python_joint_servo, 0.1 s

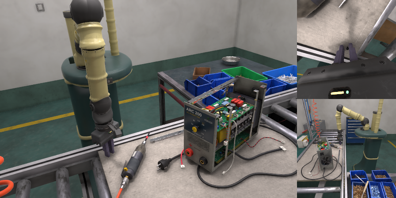R joints 3 58 -2 125 -27 -4 -12, 428 -30 64, 0 0 -100, 57 -82 0, 16. Torso joints 780. Camera 1178 -115 670, -84 30 -46, 37 93 -6
arm.servo_j([0.050, 1.010, -0.035, 2.187, -0.469, -0.064, -0.211])
arm.gripper.move(0.016)
torso.move(0.780)

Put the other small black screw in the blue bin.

arm.servo_j([0.048, 1.013, -0.040, 2.185, -0.467, -0.068, -0.211])
arm.gripper.move(0.000)
